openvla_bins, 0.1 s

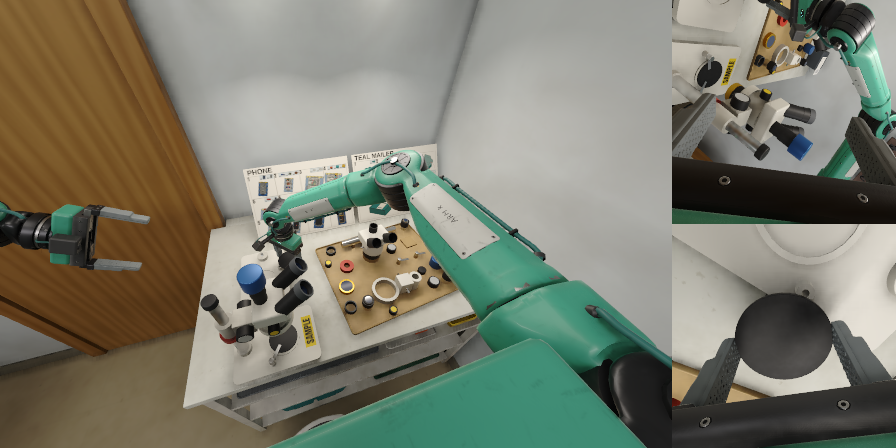R -168 122 801, 0 73 68, -86 -34 37, 77. L -436 43 493, 83 21 51, 39 -88 -28, 110. Base. Camera 695, 0 -73 -68

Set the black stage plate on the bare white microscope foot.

115 133 118 128 134 135 153 128 128 128 128 128 128 255 128 128 128
